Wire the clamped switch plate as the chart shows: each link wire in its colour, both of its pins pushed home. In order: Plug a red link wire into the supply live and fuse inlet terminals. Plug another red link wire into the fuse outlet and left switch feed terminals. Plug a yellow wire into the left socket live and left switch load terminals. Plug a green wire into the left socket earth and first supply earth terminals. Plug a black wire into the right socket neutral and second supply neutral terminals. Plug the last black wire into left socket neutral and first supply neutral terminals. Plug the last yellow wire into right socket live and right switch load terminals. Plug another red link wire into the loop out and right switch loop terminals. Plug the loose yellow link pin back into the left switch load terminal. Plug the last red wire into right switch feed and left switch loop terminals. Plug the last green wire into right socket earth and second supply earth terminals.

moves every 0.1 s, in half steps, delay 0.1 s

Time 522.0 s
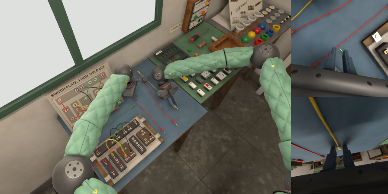C559 R546753388547570447575500566018e636664404 L489740393524597496482500402017e450657273

hold
hold
hold
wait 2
R501498498
R501488498
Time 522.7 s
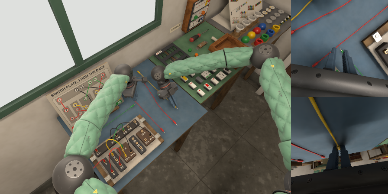C559 R546753388547570446575500566008e636664404 L489740393524597496482500402017e450657273

R503476497503498503500 L501498498
R507466496510498509500 L506498506501502504500
R515464498518498516500 L512498516501506509500
R525468501528498525500 L522498530502510513500
R529474502536498532500 L526500537504512516500
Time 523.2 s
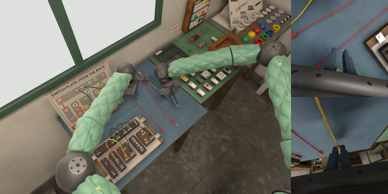C559 R549747388540581456574500567008e647658404 L491740396519598496478500402017e454656277

R532480504542498540500e593476491 L530502545506514521500
R534484504545496543500e607482487 L531504549508516523500
R539486503549494546500e618496482 L536504555509518526500
R541490504549494546500e618510477 L537502555511518526500
R540492506550494549500e626522472 L539504558513518527500
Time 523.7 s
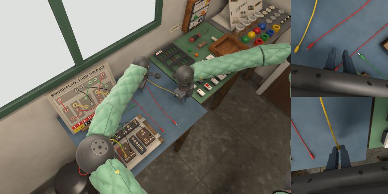C559 R558744390505600495571500570008e677654399 L499742410498600501464500407017e468653290

R538496505549494551500e628536466 L539502558513518527500
R536498505547494550500 L539502556511518526500
R536498507544496547500 L536502553511516524500
R532500506543496545500 L533504550513516521500
R528504504538496541500 L527502542513514519500
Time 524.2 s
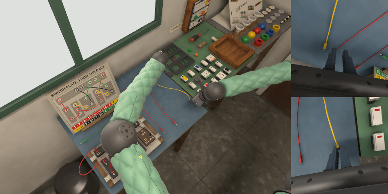C559 R568744392463587534568501573008e709667388 L509743425477597512450499413017e484652302

R520510502532496533500 L522500532510510514500
R518514501525496527500 L518500524507508511500
R510508501514498515500 L507498512505504506500
R504502499506498506500
L501496498
